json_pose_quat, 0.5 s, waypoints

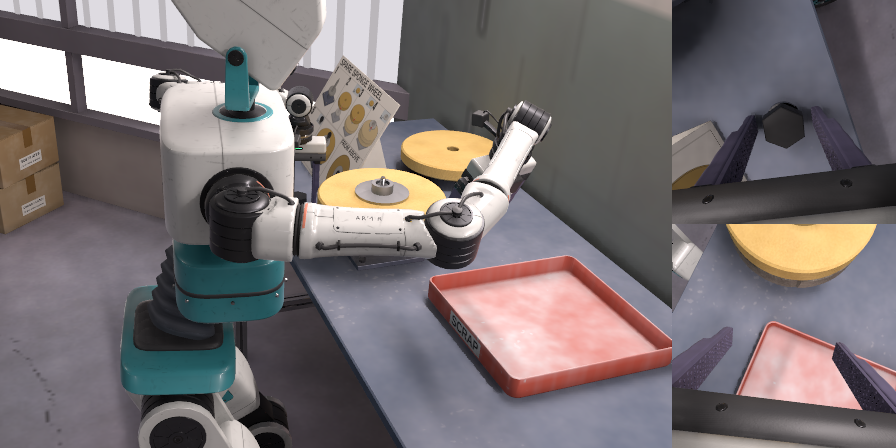R 503 22 199, -18 39 -91, 91 41 0, 128. L 234 487 19, 0 0 -100, -99 10 0, 70. Base. Camera -16 -1301 913, 17 87 -47, 98 -17 4
{"right": {"position": [0.503, 0.022, 0.199], "rotation": [0.183, -0.530, -0.820, -0.117], "gripper": 0.128}, "left": {"position": [0.234, 0.487, 0.019], "rotation": [0.001, 0.669, -0.743, 0.000], "gripper": 0.070}, "base": [0.000, 0.000, 0.000]}

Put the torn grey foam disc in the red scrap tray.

{"right": {"position": [0.494, 0.030, 0.193], "rotation": [0.166, -0.542, -0.817, -0.108]}, "left": {"position": [0.234, 0.487, 0.059], "rotation": [0.000, 0.675, -0.738, 0.001], "gripper": 0.110}}
